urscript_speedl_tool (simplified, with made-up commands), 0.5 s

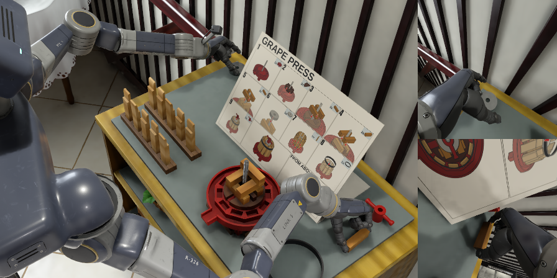R 357 1112 671, 37 82 -45, 78 0 63, 46, tips 14 4 125, 14 87 126, 6 44 67, -10 40 60, -21 40 54. L 89 1092 1303, 70 71 -6, -9 0 -100, 62, tips 15 6 124, 15 -99 126, 7 -43 74, -10 -40 66, -21 -39 60. Base. Camera 1143, 0 75 66, 100 0 0

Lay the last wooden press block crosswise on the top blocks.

right: speedl(in_tool([-0.047, -0.064, -0.095, -0.19, 0.00, -0.28]), a=5)
right: rq_move(172)
right: set_thumb([0.000, 0.000, 0.000])
right: set_index([0.000, 0.000, 0.000])
right: set_middle([0.000, 0.001, -0.008])
right: set_ring([-0.001, 0.003, -0.005])
right: set_little([-0.001, 0.003, -0.004])
left: speedl(in_tool([0.000, 0.000, 0.001, 0.00, 0.00, 0.00]), a=5)
left: rq_move(91)
left: set_thumb([0.000, 0.000, 0.000])
left: set_index([0.000, 0.000, 0.000])
left: set_middle([0.000, 0.000, 0.000])
left: set_ring([0.000, 0.000, 0.000])
left: set_little([0.000, 0.000, 0.000])
set_base([0.000, 0.000, 0.000])
